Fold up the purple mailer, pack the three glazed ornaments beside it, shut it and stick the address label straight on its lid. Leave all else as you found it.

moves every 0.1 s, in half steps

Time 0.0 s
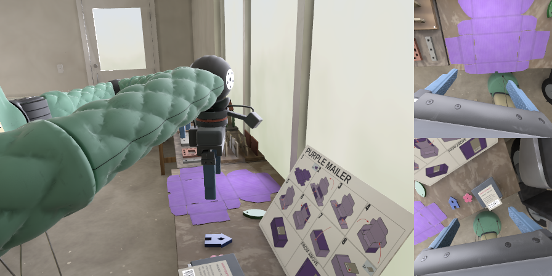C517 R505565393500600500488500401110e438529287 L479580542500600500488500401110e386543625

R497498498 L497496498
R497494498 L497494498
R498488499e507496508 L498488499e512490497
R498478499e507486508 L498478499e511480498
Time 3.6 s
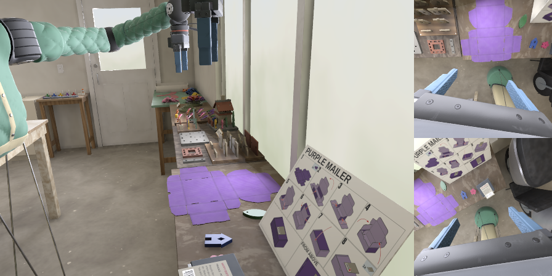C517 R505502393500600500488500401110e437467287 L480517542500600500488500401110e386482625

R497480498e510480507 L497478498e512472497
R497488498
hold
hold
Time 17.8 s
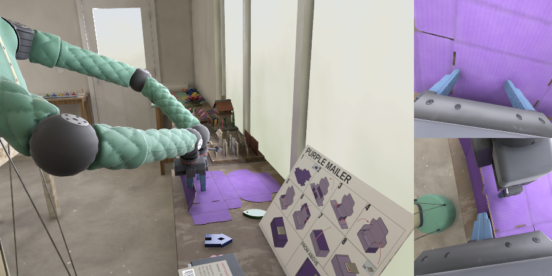C517 R482623510494595531598500518000e433536382 L493635537500600500518500402100e418531626

R451482468487500498500e502476481
R439502451487500498500
R436518436488500499500
R456534419491500498500
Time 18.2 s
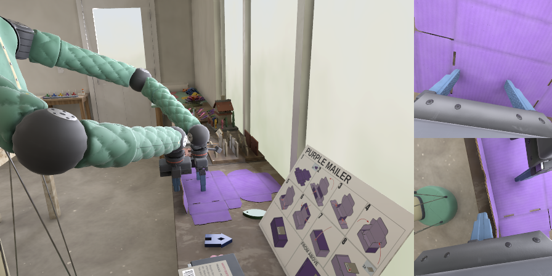C517 R470623499496597522599500517000e431533373 L493635537500600500518500402100e418531626

R487542418
R503540430e478504466
R509528452
R507512475
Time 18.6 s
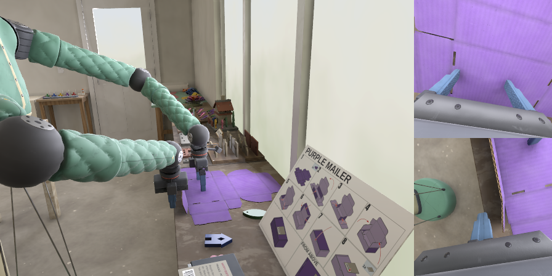C517 R469630486497598521598500517000e425533364 L493635537500600500518500402100e417531626

R502504491
hold
hold
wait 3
R499498502
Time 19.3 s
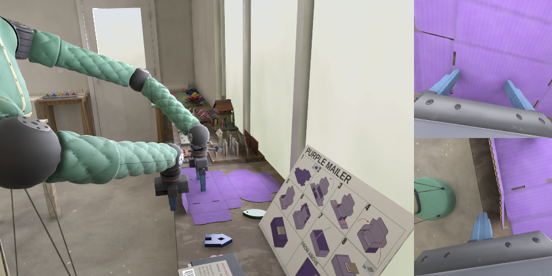C517 R470632484497598521598500517000e425533364 L493635537500600500518500402100e418531626

hold
hold
hold
R522494497500498500500
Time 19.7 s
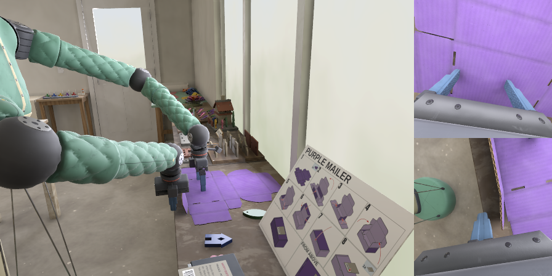C517 R470632484496598521598500518000e425533364 L493635537500600500518500402100e418531626

R546488495
R554484496500498500500
R551486499
R553486510
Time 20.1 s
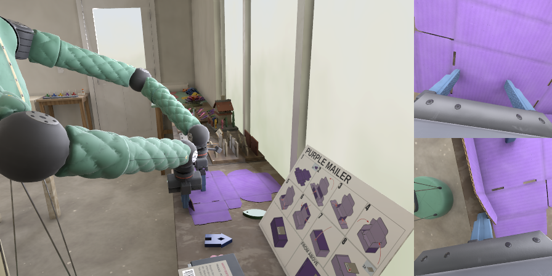C517 R482629483496598521598500519000e427532367 L493635537500600500518500402100e418531626

R551484526
R541484541498500499500e532498557
R530486550e531498559
R517488553e526504555
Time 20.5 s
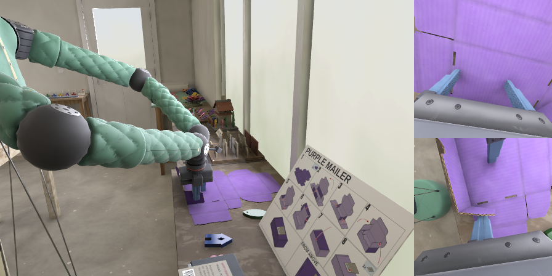C517 R490626493496598520598500519000e433531376 L493635537500600500518500402100e418531626

R502494550e518508546
R491498548
R483500542
R473504535
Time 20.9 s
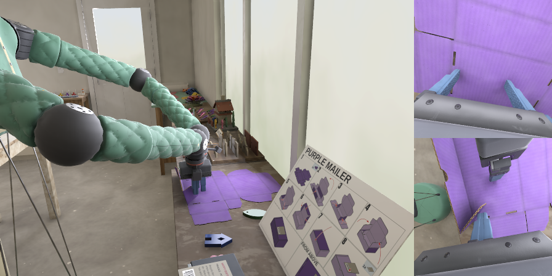C517 R489626502496598520598500519000e436532384 L493635537500600500518500402100e418531626

R467506530
R467506520
R474502511
R500496497
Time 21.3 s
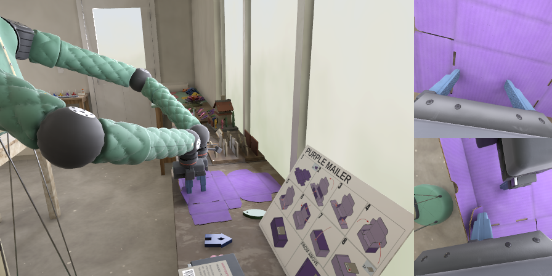C517 R482627507496598520598500519000e436534386 L493635537500600500518500402100e418531626

R525490484
R539488459
R542492442500506500500e497486478
R559500432494536501500
